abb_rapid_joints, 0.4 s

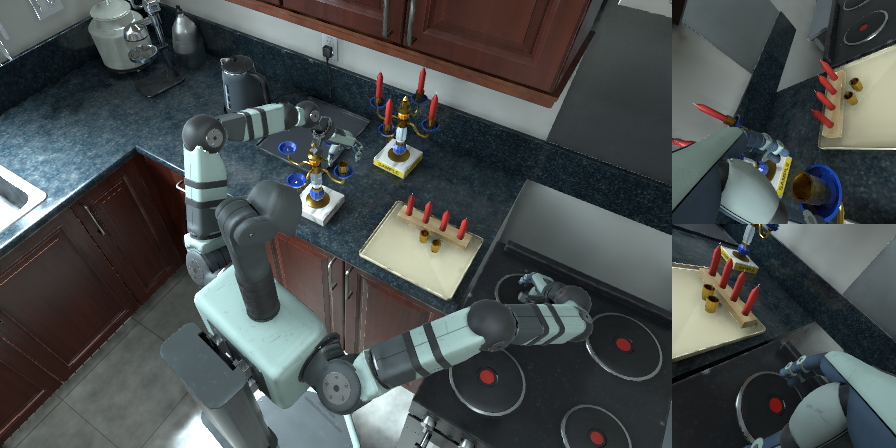R joints 130 29 -21 65 -51 -38 -16, 580 -365 150, -12 23 -97, 90 44 0, 74, tips 12 -4 104, 20 83 105, 5 83 105, -8 34 55. L joints 159 21 6 96 0 -34 -38, 554 230 266, -1 0 -100, -86 50 1, 67, tips 13 -1 105, 20 -79 106, 5 -82 105, -8 -34 55. Torso joints 768. Base. Camera -175 -429 1212, 45 43 -78, 68 -74 -1
T_ROB_R: MoveAbsJ [129.9,28.8,-21.1,65.2,-50.9,-37.6,-16.3], vmax, fine, tool0;
T_ROB_R: g_MoveTo 74.2;
T_ROB_R: Set_thumb [12.5,-3.9,104.4];
T_ROB_R: Set_index [20.1,83.0,105.3];
T_ROB_R: Set_middle [5.2,82.8,105.4];
T_ROB_R: Set_ring [-8.2,33.9,55.3];
T_ROB_L: MoveAbsJ [159.2,21.2,5.5,95.5,-0.2,-34.0,-38.3], vmax, fine, tool0;
T_ROB_L: g_MoveTo 67.0;
T_ROB_L: Set_thumb [12.8,-1.0,104.7];
T_ROB_L: Set_index [19.5,-78.8,106.2];
T_ROB_L: Set_middle [5.1,-82.4,104.9];
T_ROB_L: Set_ring [-8.3,-33.9,55.5];
Set_torso [767.8];
Set_base [0.0,0.0,0.0];

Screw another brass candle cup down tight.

T_ROB_R: g_MoveTo 74.4;
T_ROB_R: Set_thumb [12.4,-4.6,104.6];
T_ROB_R: Set_index [20.1,82.4,105.3];
T_ROB_R: Set_middle [5.2,83.0,105.4];
T_ROB_R: Set_ring [-8.2,34.0,54.9];
T_ROB_L: MoveAbsJ [159.0,21.0,5.3,97.3,0.4,-31.4,-37.3], vmax, fine, tool0;
T_ROB_L: g_MoveTo 41.3;
T_ROB_L: Set_thumb [12.7,-11.0,104.8];
T_ROB_L: Set_index [20.0,-64.3,105.6];
T_ROB_L: Set_middle [5.1,-64.8,105.2];
T_ROB_L: Set_ring [-8.3,-33.9,55.6];
Set_base [-0.1,0.1,0.0];
